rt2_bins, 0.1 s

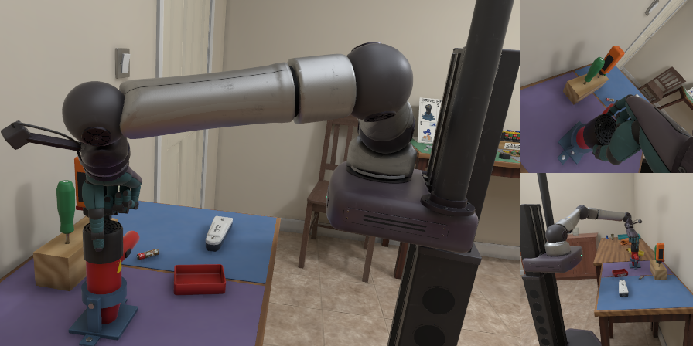R 474 395 166, 1 1 -100, 44 -90 -1, 36, tips 15 12 124, 15 80 125, 6 45 63, -10 43 56, -22 42 51. Base. Camera 95 907 463, 24 -93 -29, -96 -27 9

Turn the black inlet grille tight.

0 128 128 128 128 128 111 201 128 128 128 128 128 128 128 128 128 128 128 128 128 128 128 128 128 128
